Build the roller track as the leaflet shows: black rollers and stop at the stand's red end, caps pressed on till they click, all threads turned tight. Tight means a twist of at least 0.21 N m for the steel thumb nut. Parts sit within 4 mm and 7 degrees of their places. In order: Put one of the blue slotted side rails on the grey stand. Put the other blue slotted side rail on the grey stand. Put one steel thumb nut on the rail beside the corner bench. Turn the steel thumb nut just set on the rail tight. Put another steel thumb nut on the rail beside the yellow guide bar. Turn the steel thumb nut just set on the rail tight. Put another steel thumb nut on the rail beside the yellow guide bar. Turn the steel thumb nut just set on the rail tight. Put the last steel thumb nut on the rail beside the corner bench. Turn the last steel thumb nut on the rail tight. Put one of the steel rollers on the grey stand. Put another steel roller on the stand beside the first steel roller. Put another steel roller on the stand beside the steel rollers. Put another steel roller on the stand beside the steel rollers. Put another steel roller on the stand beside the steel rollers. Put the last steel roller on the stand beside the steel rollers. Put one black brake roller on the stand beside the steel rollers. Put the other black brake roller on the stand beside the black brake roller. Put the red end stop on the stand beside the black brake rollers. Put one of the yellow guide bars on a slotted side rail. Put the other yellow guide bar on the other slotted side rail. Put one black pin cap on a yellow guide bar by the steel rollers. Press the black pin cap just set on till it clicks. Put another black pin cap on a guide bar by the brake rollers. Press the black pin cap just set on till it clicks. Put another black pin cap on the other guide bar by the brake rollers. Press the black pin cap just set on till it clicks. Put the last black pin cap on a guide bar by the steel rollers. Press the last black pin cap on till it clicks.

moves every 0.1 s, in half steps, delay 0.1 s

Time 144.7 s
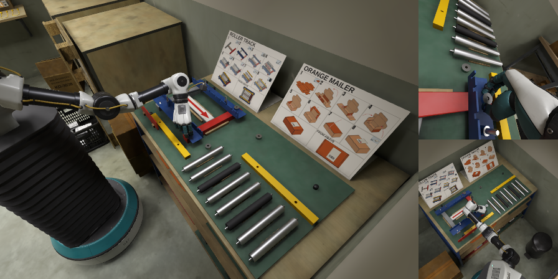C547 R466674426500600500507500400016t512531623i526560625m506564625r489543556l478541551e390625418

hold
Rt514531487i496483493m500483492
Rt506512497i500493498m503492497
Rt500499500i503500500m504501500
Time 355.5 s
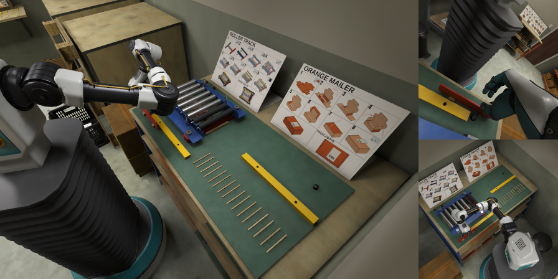C547 R411654464500600500417500444018t515531624i524563625m506564626r490540566l479539560e452612406

hold
hold
hold
R496524500
R496554500
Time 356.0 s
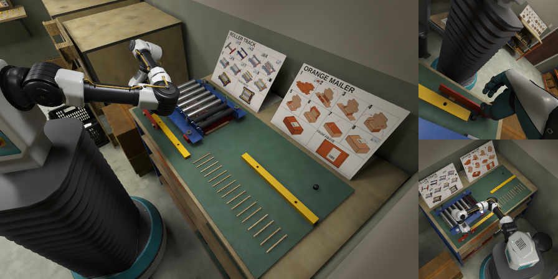C547 R411654464500600500417500444018t515531624i524563625m506564626r490540566l479539560e452612406

R495570497500498500500
R496568498
R496554498
R496532500t500504500i500495500m500494500
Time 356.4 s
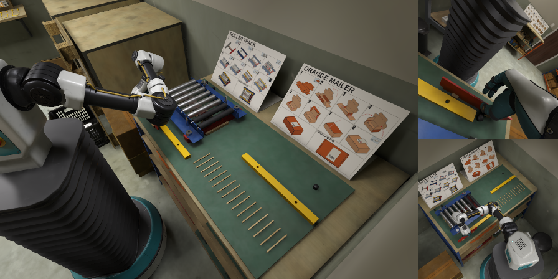C547 R411667464500600499418499443018t515531624i524563625m506564626r490540566l479539560e446623404

R498516499
R498506499t500504500i500495500m500494499
Rt500504500i500495500m500494499
R498498499i500495500m500495500
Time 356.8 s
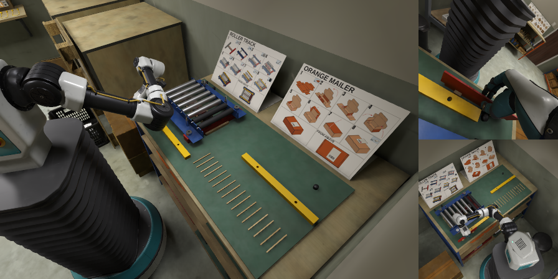C547 R411673464500600500418500443009t515534624i524559625m506558626r490540566l479539560e443628404

Rt500504500i500494500m500495500
Rt500504500i500494500m500496500
Rt500503499i499498499m500499499
Rt501509497i499497498m499497498r500500498l500500498
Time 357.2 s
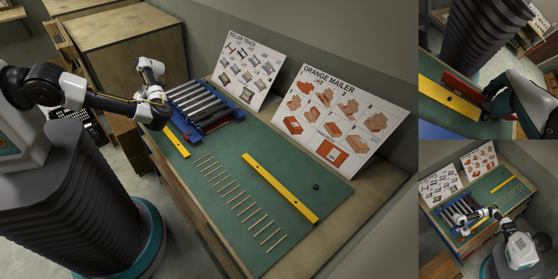C547 R411673464500600500418500443002t515537625i524553626m506553626r490540566l479539560e443628404

Rt502514494i498494496m499494496r500500497l501500497
Rt502516494
Rt502517494i498492496m500492497r500500497l501501497
R498492499r500500497
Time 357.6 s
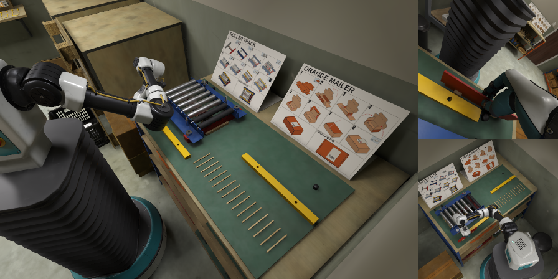C547 R411673464500600500418500443000t515538624i524553626m506553625r490540563l479539557e443628404

R498468499t502515495l500500498
R498438499r500500497l500500498
R498410499
R499392502500504500500r500501497l500501498
